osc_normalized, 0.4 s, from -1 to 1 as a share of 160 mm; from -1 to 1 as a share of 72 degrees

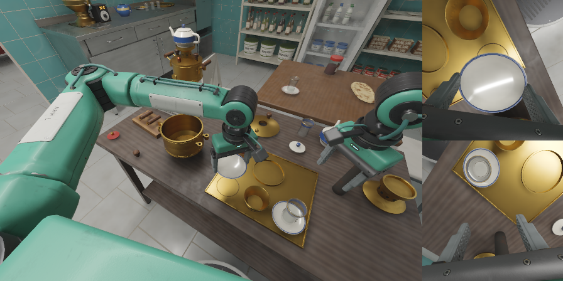R 439 -214 920, 1 1 -100, 81 59 1, 70. L 443 44 859, 0 1 -100, -54 84 0, 92. Base. Head 15 46. Camera 133 21 1278, 67 18 -72, 26 -96 0

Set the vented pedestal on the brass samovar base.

[0.020, -0.058, 0.087, 0.001, 0.001, -0.021, -0.36, -0.001, -0.003, -0.119, 0.000, 0.000, 0.000, -0.60, 0.000, 0.000, 0.000, 0.000, 0.000]
